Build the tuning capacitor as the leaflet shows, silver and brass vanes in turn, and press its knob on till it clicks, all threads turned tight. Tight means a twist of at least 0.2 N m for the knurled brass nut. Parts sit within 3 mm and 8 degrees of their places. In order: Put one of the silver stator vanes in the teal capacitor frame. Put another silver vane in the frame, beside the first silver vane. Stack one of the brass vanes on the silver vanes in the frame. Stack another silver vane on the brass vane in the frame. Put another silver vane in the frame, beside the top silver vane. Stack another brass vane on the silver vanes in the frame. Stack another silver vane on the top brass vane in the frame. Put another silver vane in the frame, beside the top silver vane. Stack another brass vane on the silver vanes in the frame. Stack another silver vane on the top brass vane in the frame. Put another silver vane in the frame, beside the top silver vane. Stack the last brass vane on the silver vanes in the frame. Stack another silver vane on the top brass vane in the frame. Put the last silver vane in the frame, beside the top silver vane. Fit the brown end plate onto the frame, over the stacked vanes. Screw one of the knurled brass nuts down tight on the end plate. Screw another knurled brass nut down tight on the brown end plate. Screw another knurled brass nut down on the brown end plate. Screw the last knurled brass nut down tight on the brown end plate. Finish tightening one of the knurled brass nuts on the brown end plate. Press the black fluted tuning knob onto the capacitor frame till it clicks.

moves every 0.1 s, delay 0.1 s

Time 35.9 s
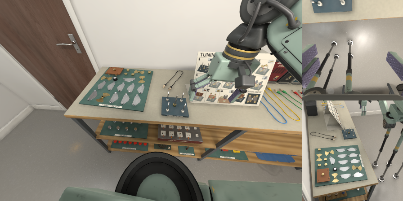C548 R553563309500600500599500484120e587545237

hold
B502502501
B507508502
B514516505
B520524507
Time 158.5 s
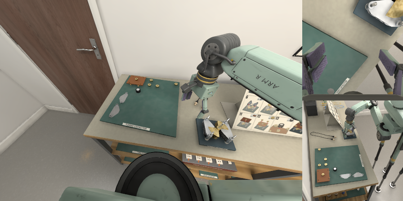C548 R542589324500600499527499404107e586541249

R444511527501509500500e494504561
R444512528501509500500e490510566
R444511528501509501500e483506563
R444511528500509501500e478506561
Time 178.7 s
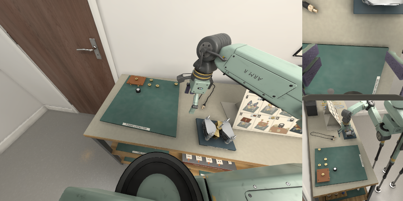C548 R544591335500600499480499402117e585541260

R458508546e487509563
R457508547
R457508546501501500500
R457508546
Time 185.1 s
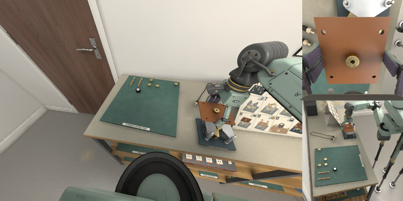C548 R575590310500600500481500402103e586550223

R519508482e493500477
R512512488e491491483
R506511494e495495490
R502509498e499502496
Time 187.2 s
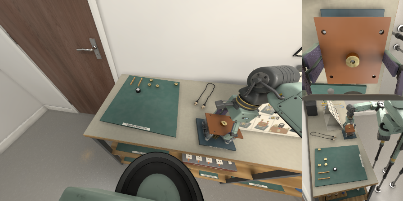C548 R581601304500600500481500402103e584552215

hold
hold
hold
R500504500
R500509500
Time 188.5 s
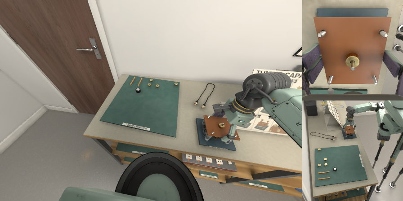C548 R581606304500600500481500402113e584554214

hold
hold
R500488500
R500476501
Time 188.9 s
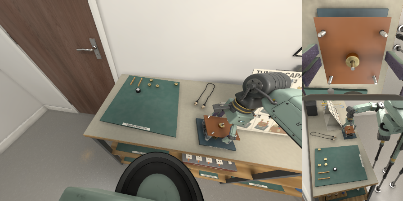C548 R581605304500600500481500402116e584554214

R497468507500501500500
R494468516500503500500
R489477533500505500500
R484491549500506500500
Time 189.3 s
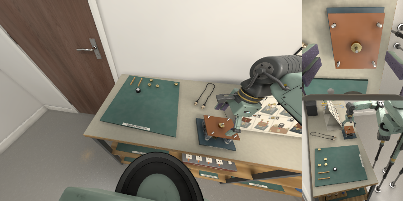C548 R579592309500600500478500403116e585546223

R481499557500506500500
R480501558500507500500
R479501560501507500500
R479502561501507500500e499505562
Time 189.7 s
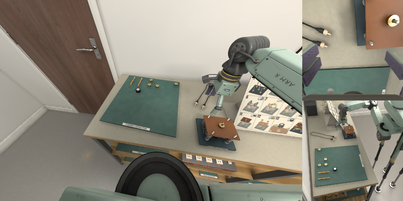C548 R571591334499600499468499405116e586541250

R480504558501507500500e496510561
R480505559501507500500e490506559
R480504558501507499500
R480504559501507499500
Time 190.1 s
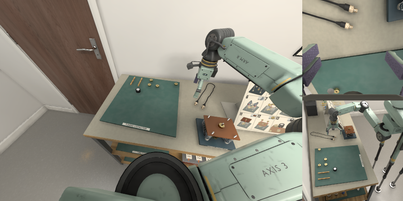C548 R562592360499600499458499409116e582544276

R481505556501506499500
R483505552502506499500
R485504546502506499500
R486505541501505500500
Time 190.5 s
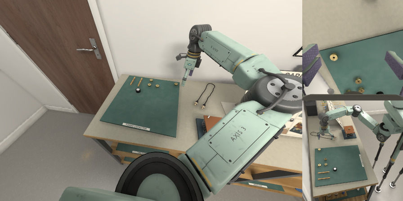C548 R555594383500600499449499414116e571546298

R489508534501504500500
R492510529501503499500
R495513519501502499500
R497515510
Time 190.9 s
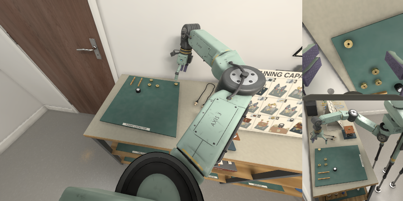C548 R550597397500600499445499417116e562550310

R501510503501501500500
R501504501
hold
hold
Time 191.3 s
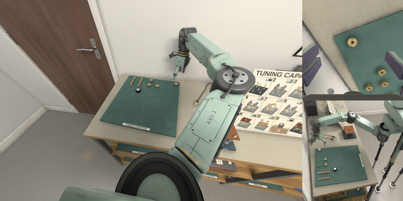C548 R549601399499600500444500417116e563551310

R500505500500500500460
R500510500500500500460
R500514500500500500460
R500515500500500500460
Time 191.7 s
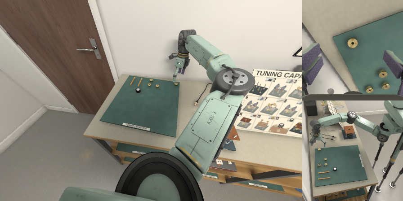C548 R550604399500600500444500417104e563553310

R500515500500500500460
R501515500500500500460
R501514500500500500460
R500513500500500500461
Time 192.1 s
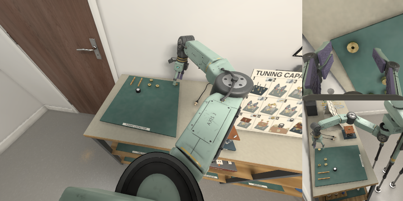C548 R550611399500600500444500417068e565556310

R500512500
R500510500
R500508499
R500506500
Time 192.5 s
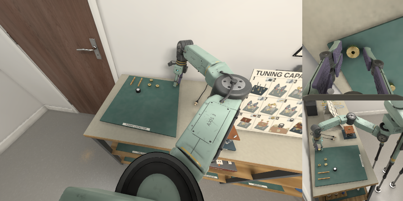C548 R550615399500600500444500417038e565558310

hold
hold
hold
R500500500500500500480
hold
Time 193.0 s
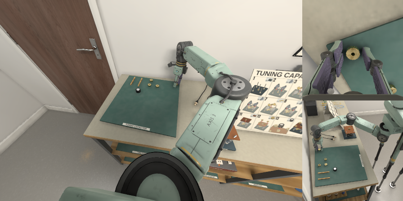C548 R550616399500600500444500417038e565558310

hold
hold
hold
hold
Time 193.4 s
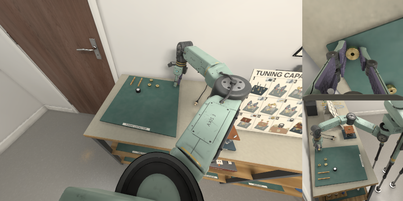C548 R550616399500600500444500417024e565558310

R500500500500500500492
hold
hold
hold
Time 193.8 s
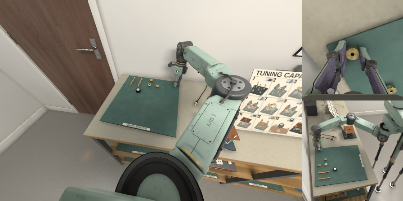C548 R550616399500600500444500417024e565558310

hold
R500489500
R500477499500499500500
R502467493500496500500
R506464484500492500500
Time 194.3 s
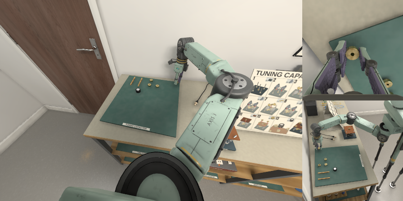C548 R550608398500600500446500416024e565554309

R513470469500487500500
R518480455500483500500
R521486446499481500500
R522489443499480500500
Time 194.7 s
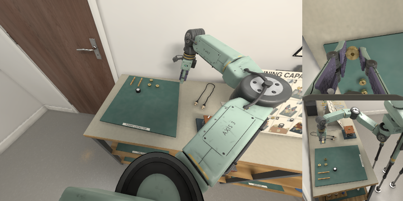C548 R557598380501600501467501406024e576548292

R522490443499480501500
R522490442498480501500
R522490443498481501500
R522490444499481500500
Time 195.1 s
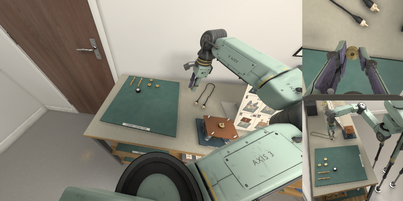C548 R566593355500600501496501400024e586547268

R522490442499480500500
R522491443499480500500
R522493442498480501500
R522494443498480501500e498502444
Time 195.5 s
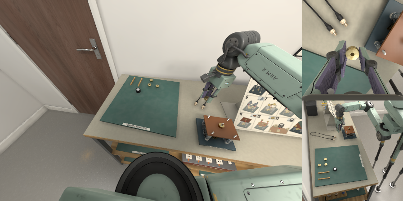C548 R575589330500600501526501403024e589550243

R521496445499481500500e492497443
R520498448499482500500e490501448
R519500452499484500500e486497451
R518501456499485501500e486500457
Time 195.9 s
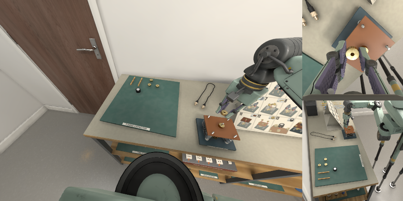C548 R583588307500600500551500414024e584549220

R515501462499488500500e487502464
R512503469499491500500e485496470
R509508478499495500500e488496478
R506512485500498500500e493504484
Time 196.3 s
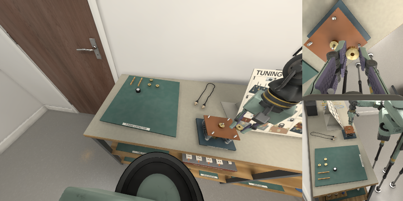C548 R589589293500600500562500422024e578548206

R503513493e498507492
R501511498
R500505500
hold
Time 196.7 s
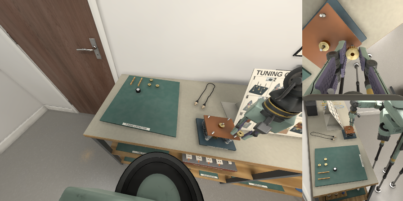C548 R589594292500600500563500422024e578551204

hold
R500503500
R500506500
R499507500
R500506499
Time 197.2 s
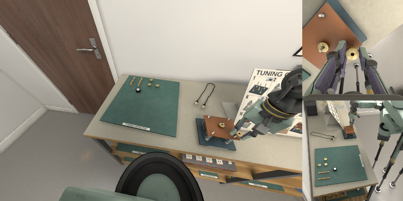C548 R589595292500600500563500422024e578552204

hold
R500501500
hold
hold
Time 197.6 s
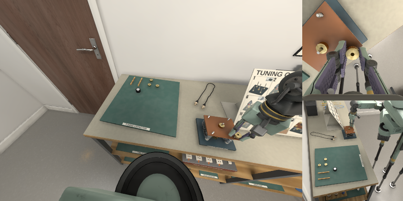C548 R589597291500600500563500422024e578552203

R500502500500501500508
R500504500500503500500
R500504500500509500500
R500502500500517500500
